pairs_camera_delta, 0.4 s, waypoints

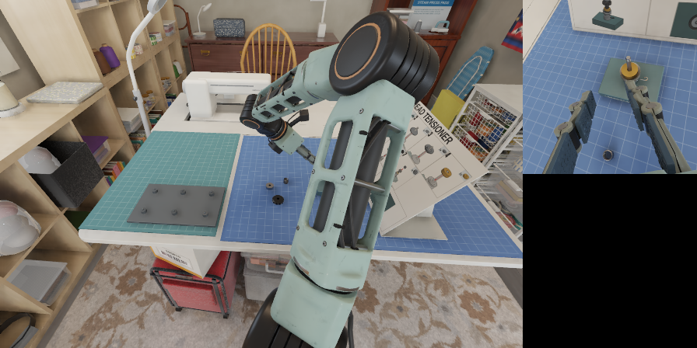R 160 -59 798, 63 34 70, 43 60 -67, 44. Base. Camera 616, 0 -75 -66

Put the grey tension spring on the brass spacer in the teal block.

position x=-71 y=+35 z=+36 rotation rx=-0.1 ry=+0.0 rz=+0.0 | base forward=+0 left=+0 turn_left=+0.0
